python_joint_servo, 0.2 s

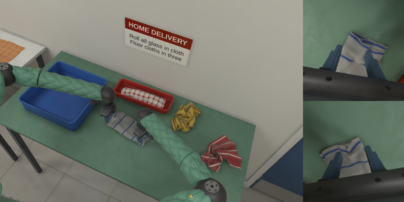R joints 90 43 -105 103 86 -75 -11, 773 -180 916, 0 0 -100, -95 31 0, 50. L joints 87 32 -101 98 85 -78 -12, 789 62 915, 0 0 -100, 98 20 0, 49. Torso joints 718. Camera 115 -472 2140, 58 24 -78, 47 -88 8
right.servo_j([1.577, 0.743, -1.835, 1.797, 1.503, -1.313, -0.190])
right.gripper.move(0.050)
left.servo_j([1.525, 0.552, -1.764, 1.702, 1.492, -1.359, -0.203])
left.gripper.move(0.049)
torso.move(0.718)

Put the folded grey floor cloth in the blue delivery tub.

right.servo_j([1.585, 0.744, -1.844, 1.795, 1.510, -1.307, -0.344])
right.gripper.move(0.051)
left.servo_j([1.527, 0.555, -1.764, 1.702, 1.494, -1.361, -0.362])
torso.move(0.717)
